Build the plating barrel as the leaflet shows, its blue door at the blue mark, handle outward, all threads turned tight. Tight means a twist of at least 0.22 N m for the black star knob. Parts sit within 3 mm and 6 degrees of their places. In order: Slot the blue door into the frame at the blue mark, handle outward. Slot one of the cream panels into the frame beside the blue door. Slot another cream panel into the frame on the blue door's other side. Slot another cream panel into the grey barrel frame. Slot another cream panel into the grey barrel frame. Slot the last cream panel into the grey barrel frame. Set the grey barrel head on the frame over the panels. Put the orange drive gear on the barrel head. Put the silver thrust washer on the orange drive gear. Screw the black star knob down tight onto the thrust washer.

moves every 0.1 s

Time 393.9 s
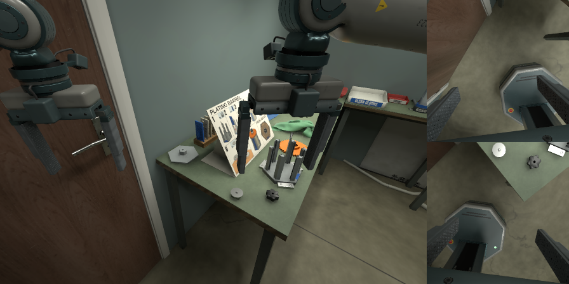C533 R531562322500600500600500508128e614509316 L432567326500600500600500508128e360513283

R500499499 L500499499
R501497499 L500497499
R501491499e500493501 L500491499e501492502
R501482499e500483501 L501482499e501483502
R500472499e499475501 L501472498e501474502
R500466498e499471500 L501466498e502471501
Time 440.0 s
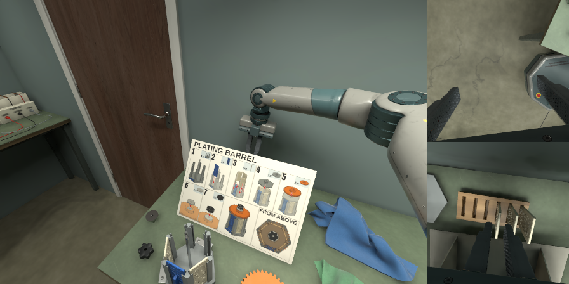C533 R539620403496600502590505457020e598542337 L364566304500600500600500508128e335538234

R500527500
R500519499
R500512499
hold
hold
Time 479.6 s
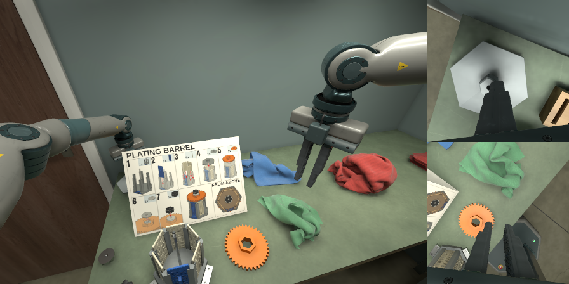C533 R556583334500600500569500427020e631504296 L409647408500600500572500570000e397555327

hold
L498512497
L497505497
L497496496
L496487495500500500540
L493481493500500500540
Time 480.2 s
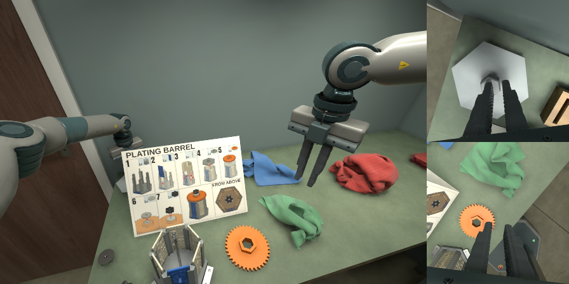C533 R556582333500600500569500427020e632504295 L409647406500600500572501570016e396554325

L492478492501500500540
L493485493500500500518
hold
L499498498
hold
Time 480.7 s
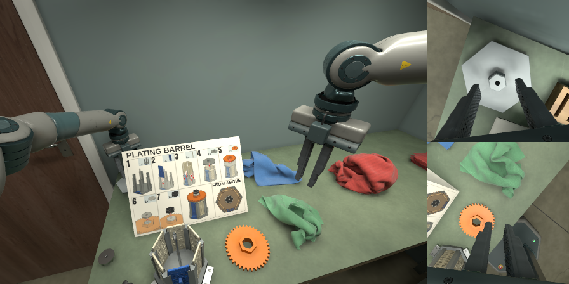C533 R557582333500600500569500427020e632504294 L407641404500600500572500570058e392550323

hold
hold
hold
hold
L499509499501500500490
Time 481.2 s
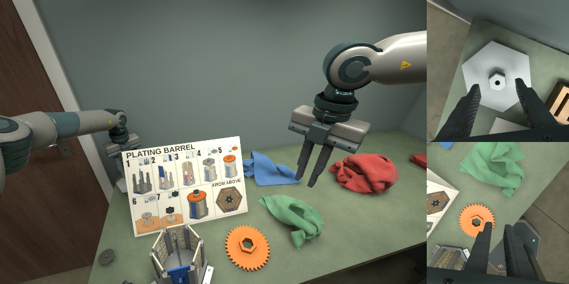C533 R557582333500600500569500427020e632504294 L407641404500600500572501570058e392550323

L499518498e504511503
L499526498e506516504
L499526498
L500520499
L500513498
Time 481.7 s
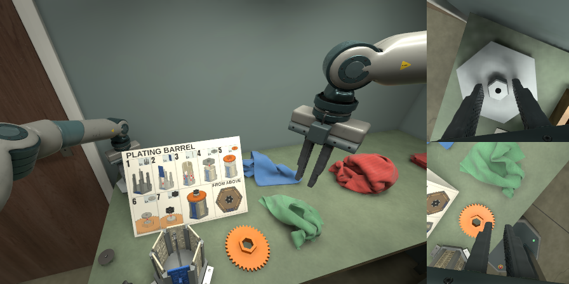C533 R557582333500600500569500427020e632504294 L407650404500600500572500570048e393554324

hold
hold
hold
L500499499500500500460
L500499499500500500460
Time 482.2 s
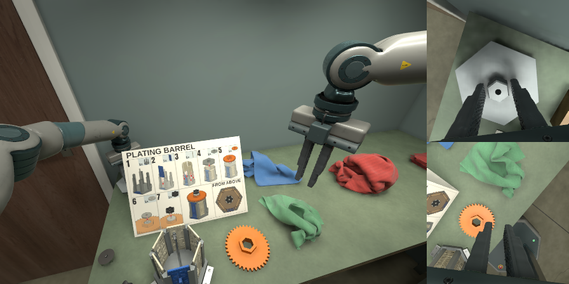C533 R557582333500600500569500427020e632504294 L407652404500600500572500570043e393555324

L500499499500501500460
L500499499500500500490
L500499499500500500490
L500499498500500500490
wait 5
L500489499
L500476499
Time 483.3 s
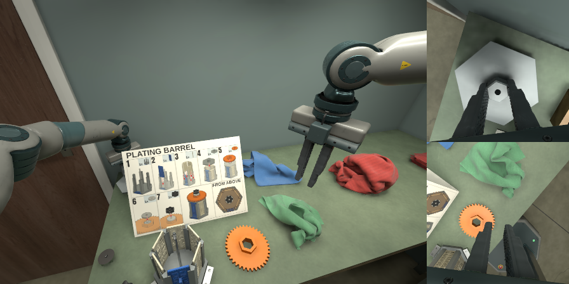C533 R557582333500600500569500427020e632504294 L407651404500600500572500569032e393555324

L500456499
L500440498
L502431496
L503427494e499460494
L505427491e500459493
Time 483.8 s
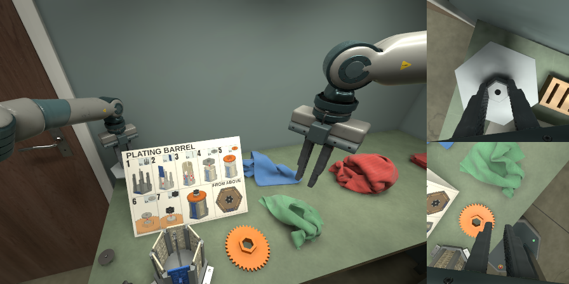C533 R557582333500600500569500427020e632504294 L407627403500600501572500569032e390542321

L507427489e501459492
L508427488e502462491
L509427488e503464491
L509427487e505465491
L511429484e505465490
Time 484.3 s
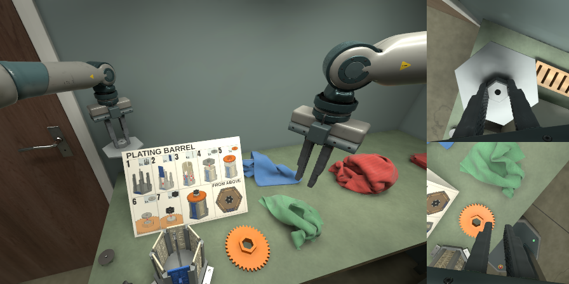C533 R557582333500600500569500427020e632504294 L411597399500600501572500569032e389525316

L518438475e501465485
L526449464e494466480
L534467453e489469477
L539482446e486474477
L542493442e487479478
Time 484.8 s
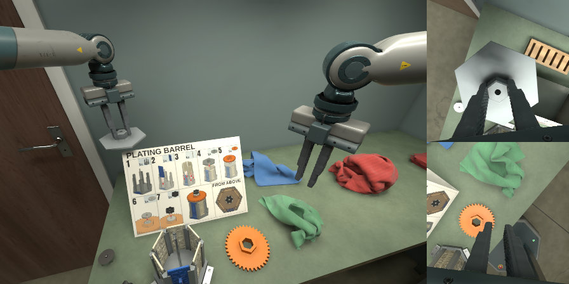C533 R557582333500600500569500427020e632504295 L421581385499600501572500569032e386510307

L543498441e490482481
L544500441e493483483
L544502440e497484486
L545504440e500485489
L544507440e504486492
